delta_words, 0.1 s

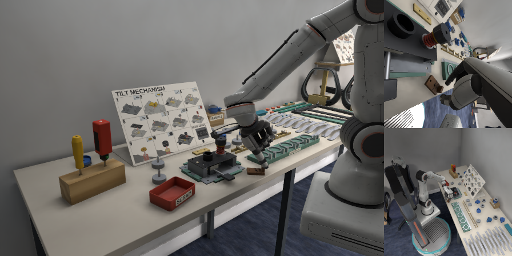R 265 423 920, 49 87 -5, 10 0 100, 18, tips 21 39 177, 23 94 178, 7 62 106, -14 57 94, -30 55 85. Base. Camera 476, 0 31 95, 100 -1 0

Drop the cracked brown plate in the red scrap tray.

R right 0 open 1t500500500i501501500m499500499r500500500l500500500 B500500500
